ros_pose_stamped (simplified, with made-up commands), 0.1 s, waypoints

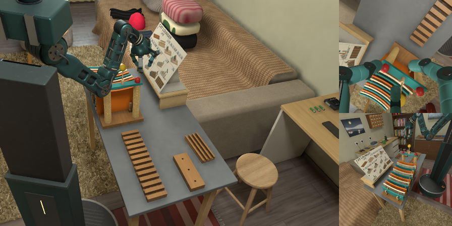R 454 -274 1215, 15 -10 -98, -53 83 -17, 50, tips 0 -33 152, 29 17 152, -29 17 152. Base. Camera -763 -452 2014, 75 1 -66, 11 -99 11
pose: {position: {x: 0.4535, y: -0.2742, z: 1.2145}, orientation: {x: -0.281, y: 0.955, z: -0.071, w: 0.059}}
gripper: {position: 0.0497}
thumb: {thumb_x: 0.0000, thumb_y: -0.0331, thumb_z: 0.1524}
index: {index_x: 0.0288, index_y: 0.0166, index_z: 0.1522}
middle: {middle_x: -0.0287, middle_y: 0.0166, middle_z: 0.1521}
base: {forward: 0.0000, left: 0.0000, turn_left: 0.000}

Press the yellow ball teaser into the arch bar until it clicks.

pose: {position: {x: 0.4120, y: -0.3194, z: 1.2135}, orientation: {x: -0.222, y: 0.967, z: -0.103, w: 0.069}}
gripper: {position: 0.0498}
thumb: {thumb_x: 0.0000, thumb_y: -0.0327, thumb_z: 0.1528}
index: {index_x: 0.0287, index_y: 0.0162, index_z: 0.1517}
middle: {middle_x: -0.0286, middle_y: 0.0170, middle_z: 0.1520}
base: {forward: 0.0002, left: 0.0000, turn_left: 0.000}
